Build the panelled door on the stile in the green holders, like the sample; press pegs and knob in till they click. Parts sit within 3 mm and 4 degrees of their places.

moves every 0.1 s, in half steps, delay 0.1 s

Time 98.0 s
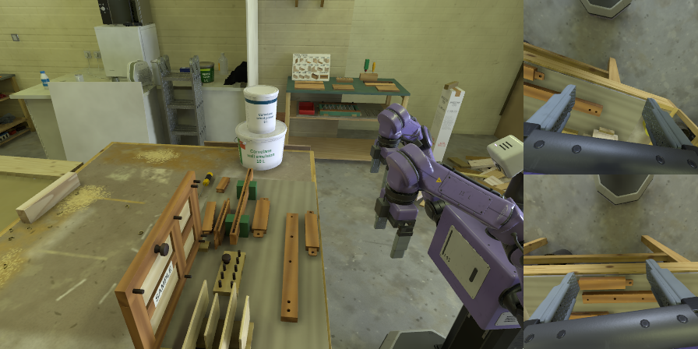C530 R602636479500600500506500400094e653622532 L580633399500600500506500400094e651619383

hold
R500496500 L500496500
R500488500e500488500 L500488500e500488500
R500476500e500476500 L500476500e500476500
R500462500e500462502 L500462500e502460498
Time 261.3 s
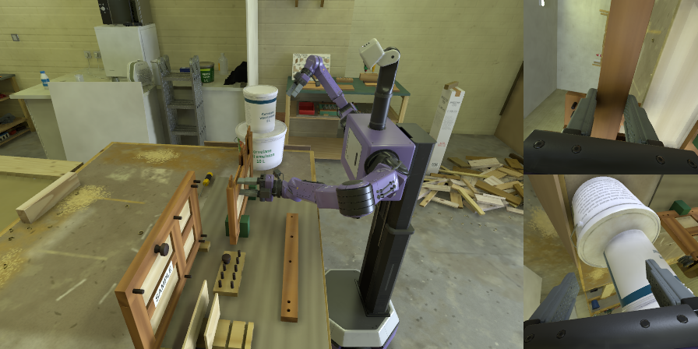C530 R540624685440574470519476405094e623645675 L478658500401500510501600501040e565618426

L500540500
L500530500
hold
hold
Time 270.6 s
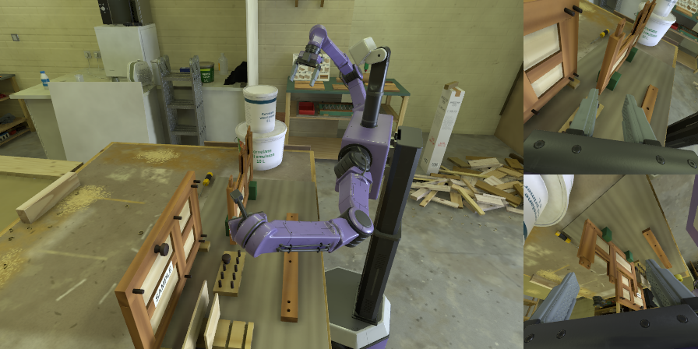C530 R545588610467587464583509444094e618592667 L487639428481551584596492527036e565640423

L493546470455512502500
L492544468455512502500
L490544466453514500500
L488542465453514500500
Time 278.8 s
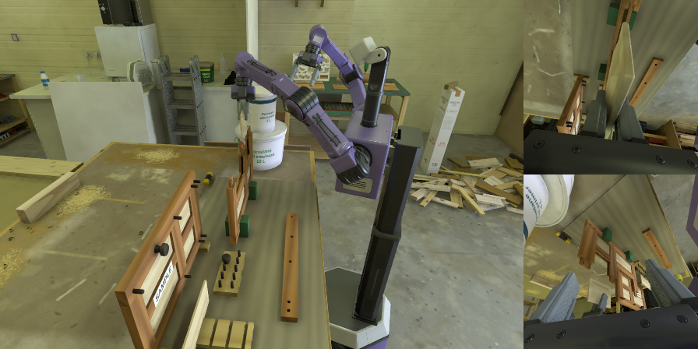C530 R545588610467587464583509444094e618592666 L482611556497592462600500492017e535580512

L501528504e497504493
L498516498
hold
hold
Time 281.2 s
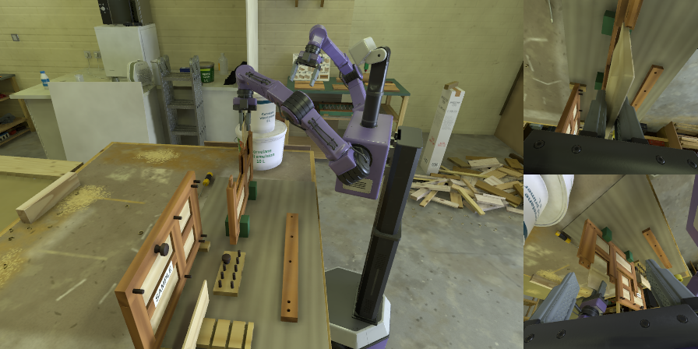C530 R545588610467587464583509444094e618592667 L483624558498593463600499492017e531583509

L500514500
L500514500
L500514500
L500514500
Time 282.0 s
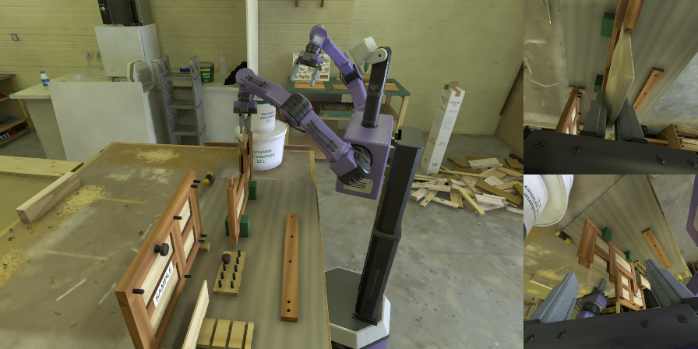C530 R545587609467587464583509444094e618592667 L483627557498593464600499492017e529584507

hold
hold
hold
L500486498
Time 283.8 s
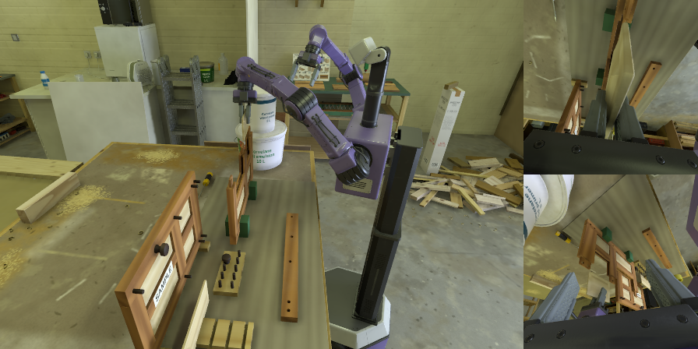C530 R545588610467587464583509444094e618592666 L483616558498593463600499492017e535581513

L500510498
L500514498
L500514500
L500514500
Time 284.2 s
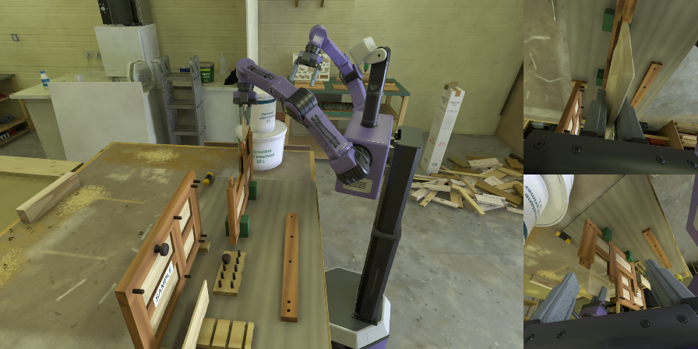C530 R545588610467587464583509444094e618592666 L483618557497593463600499491017e534581512

L500514500
L500514500
L502514500
L502514500
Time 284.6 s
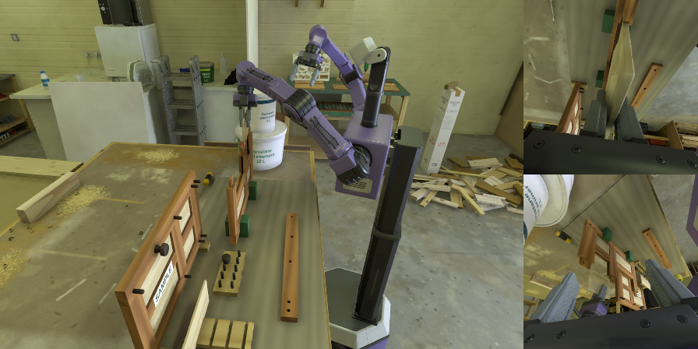C530 R545588610467587464583509444094e618592667 L483620557497593463600499491017e533581510

L500514498
L500514498
L500514500
L500514500
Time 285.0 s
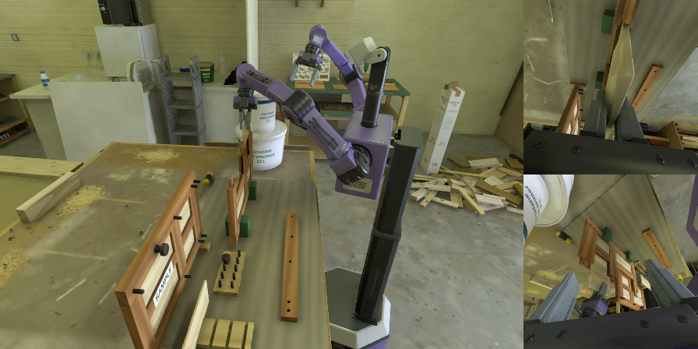C530 R545588610467587464583509444094e618592667 L483623557497593463600499491017e532582509

L500514500
L502514500
L502514500
L500512500
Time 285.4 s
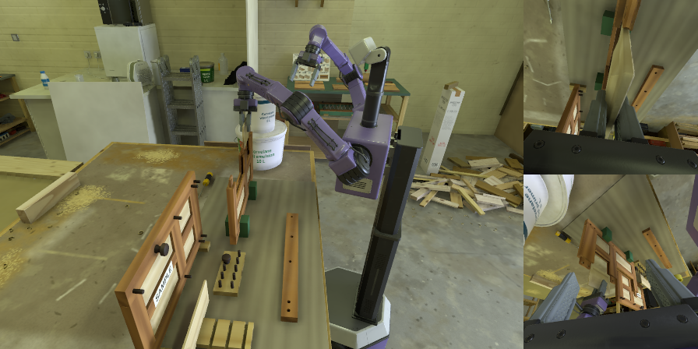C530 R545588610467587464583509444094e618592667 L483625557497593463600499491017e531583508

L500514500
L500514500
L502512500
hold
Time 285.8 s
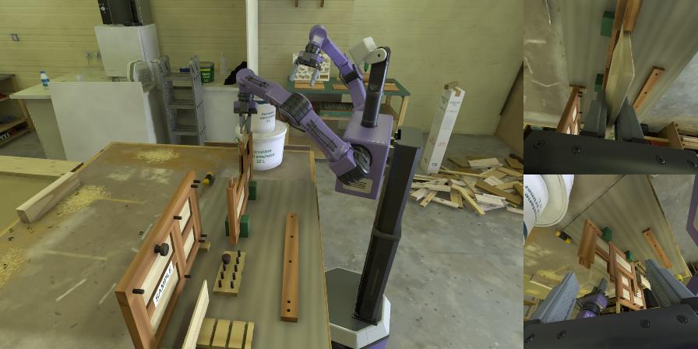C530 R545588610467587464583509444094e618592666 L483628557497593463600499491017e530584507

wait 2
L500500500
L500504500
L500508500
L500512500
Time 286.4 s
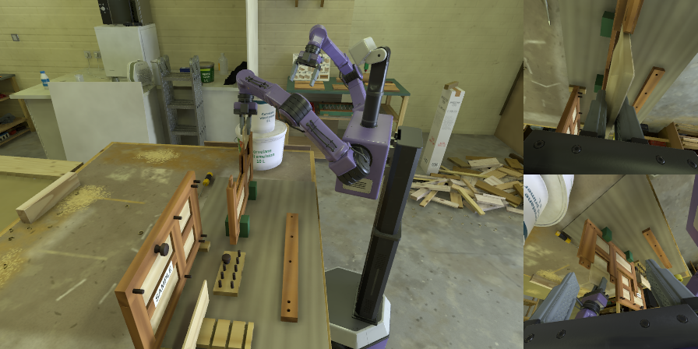C530 R545588610467587464583509444094e618592666 L483629557497593463600499491017e529584507

L500514500
L500514500
L500514500
L500514500
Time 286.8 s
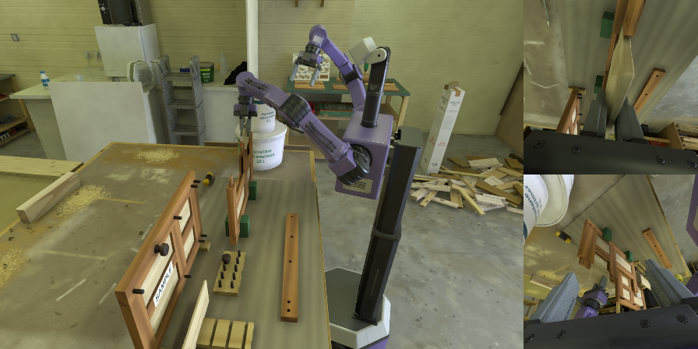C530 R545588610467587464583509444094e618592666 L483631557497593463600499491017e528585506

L500514500
L502514500
L502514500
L500514500
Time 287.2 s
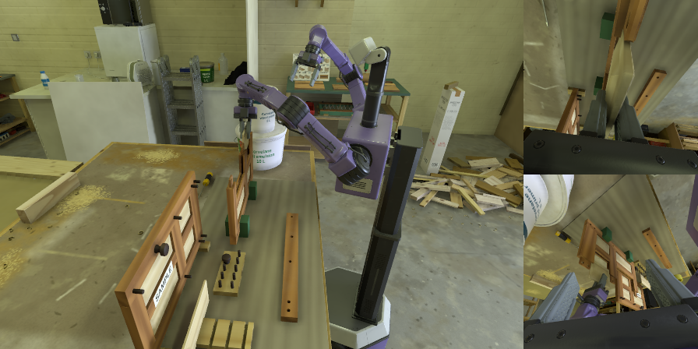C530 R545588610467587464583509444094e618592666 L483633557497593463600499491017e527586506

L500514500
L500514500
L500514500
L500514500
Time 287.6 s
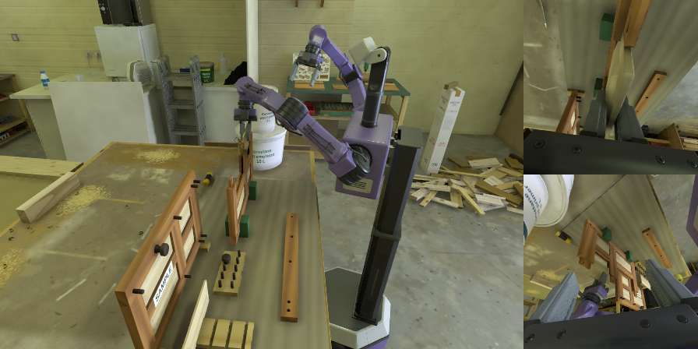C530 R545588610467587464583509444094e618592666 L483636557497593463600499491017e526587505

L500514500
L502514500
L502514500
L502514500
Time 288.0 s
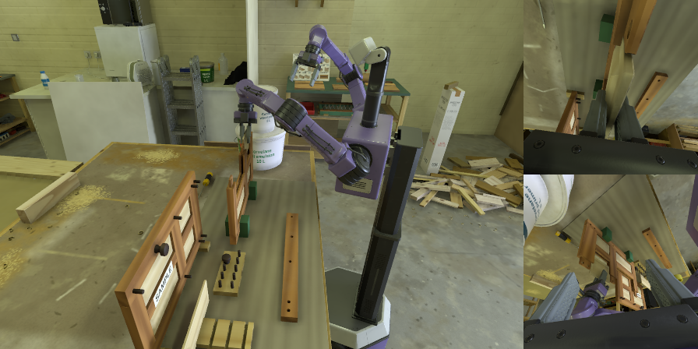C530 R545588610467587464583509444094e618592667 L483639557497593463600499491017e525588504

L500514500
L500514500
L500514500
L500514500
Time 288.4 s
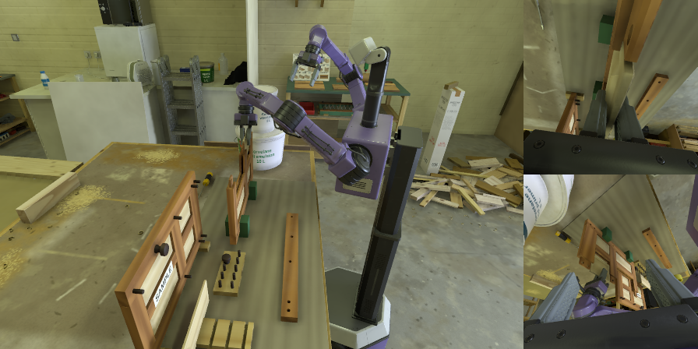C530 R545588610467587464583509444094e618592666 L483641557497593463600499491017e525589504

L500514500
L500514500
L500514500
L500514500
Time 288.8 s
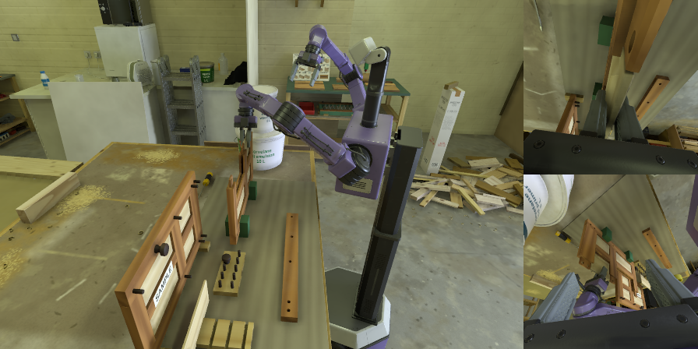C530 R545588610467587464583509444094e618592666 L483644557497593463600499491017e524590503

L500514500
L500514500
L500514500
L500512500
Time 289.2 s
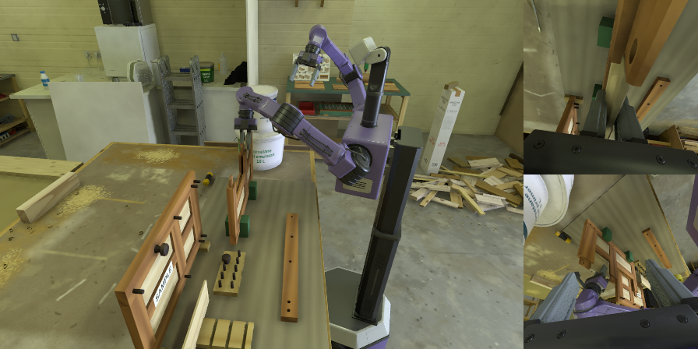C530 R545588610467587464583509444094e618592666 L483646557497593463600499491017e523591503

L502512500
L502510500
L500508500
L500504500
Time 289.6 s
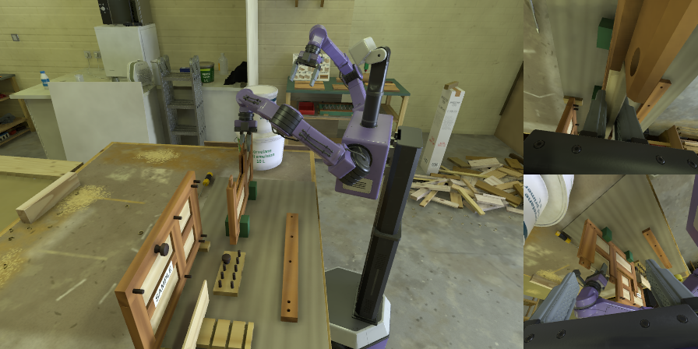C530 R545588610467587464583509444094e618592666 L483648557497593463600499491017e522592503

hold
hold
L500502500502500498514
hold
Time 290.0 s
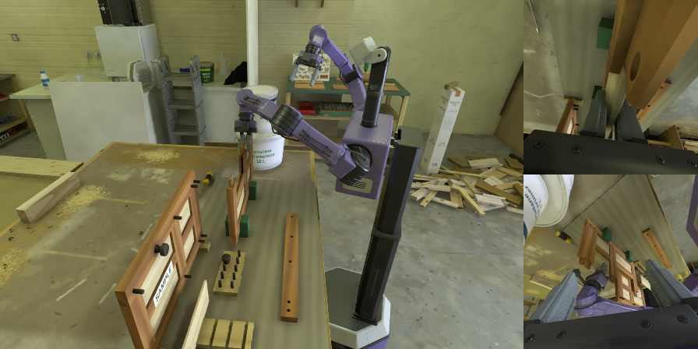C530 R545588610467587464583509444094e618592667 L483649557497593463600499491017e522592503

hold
hold
L500498500500500500500
L501484506
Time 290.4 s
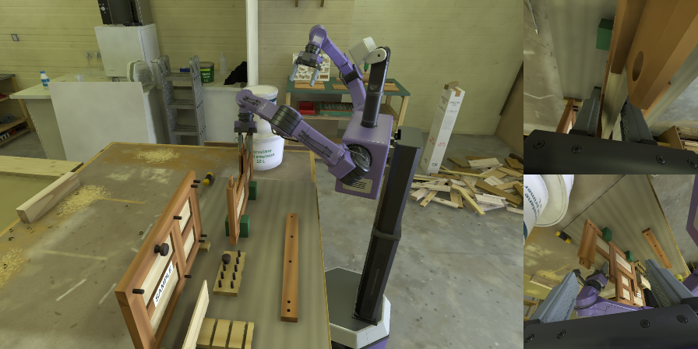C530 R545588610467587464583509444094e618592667 L483649557498593464600499491031e522592503

L502466513
L502448521
L502438525
L502432523
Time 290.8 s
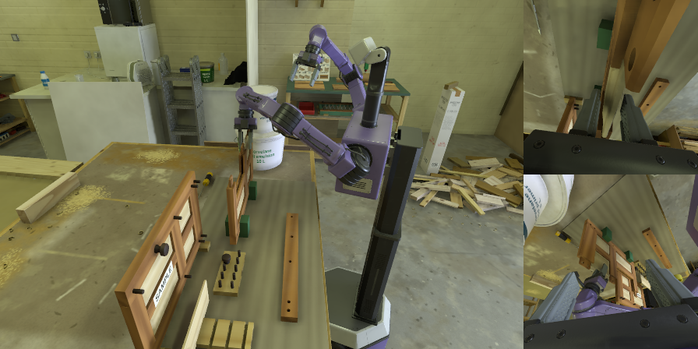C530 R545588610467587464583509444094e618592666 L483644559498593463600499491031e523591505

L501430516504502503500
L495432483513508508500
L486436445522512514504
L478442409529516520500
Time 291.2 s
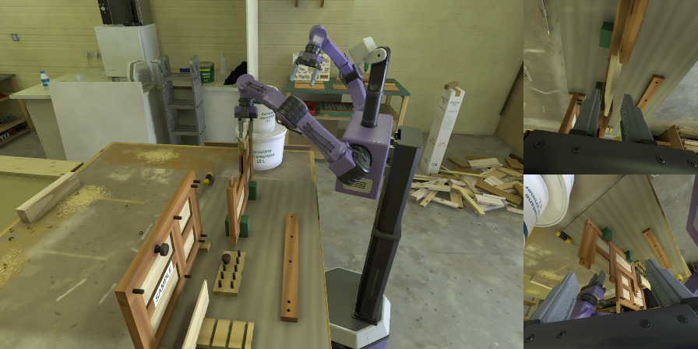C530 R545588610467587464583509444094e618592666 L483633562496594465599500489031e527586508

L476446388533518520500
L477454382533518520500
L477458382533518518500
L475464384529516518500
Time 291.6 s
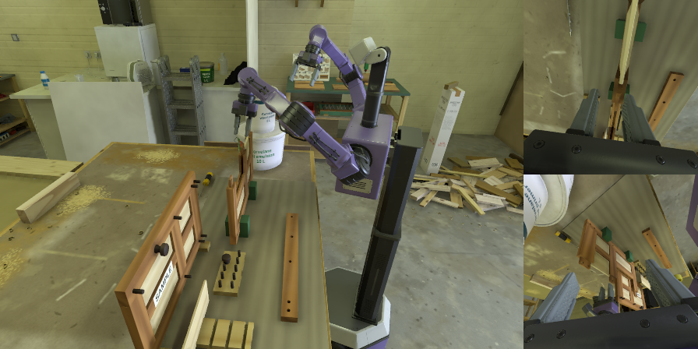C530 R545588609467587464583509444094e618592667 L479623545482597484597515481035e529584481

L473468381527516517500
L474476377524514515500
L474482373522512512500
L473490371518510511500
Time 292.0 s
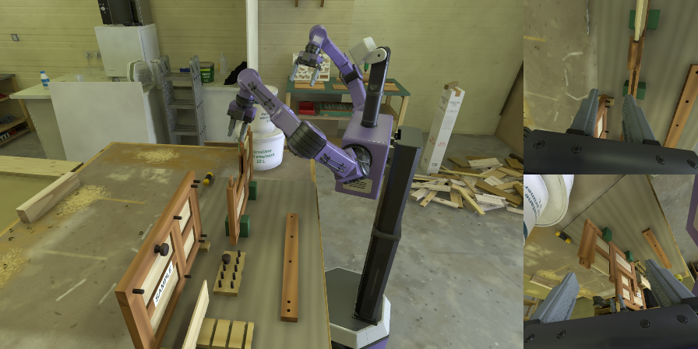C530 R545588610467587464583508444094e618592667 L475618527472596501593527476035e534591456

L472496373515510509500e530578416
L472506373511506508500e525582429
L473514371507504505500e521582441
L473522371504502503500e519578453
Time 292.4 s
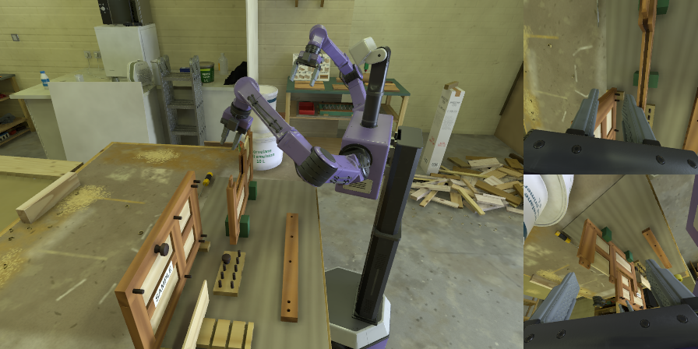C530 R545588610467587464583509444094e618592667 L470617503466593515589537473035e540604441

L475530369e517570462
L477542372494498497500e520562469
L477550372491496496500e516552477
L478558376487494494500
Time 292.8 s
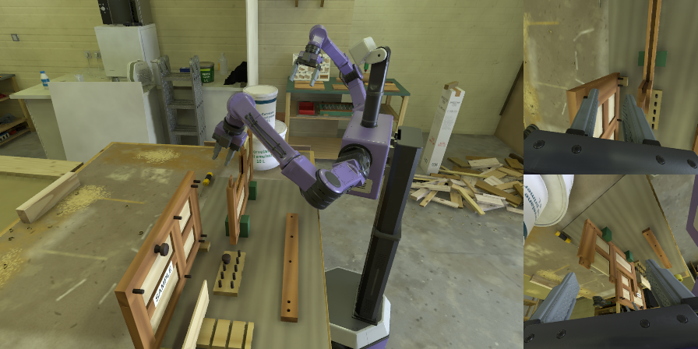C530 R545588610467587464583509444094e618592667 L466621481465592517588539473035e544617433

L480564378483492491500
L483570381480490488500
L485576381478488488500
L487582384476486487500
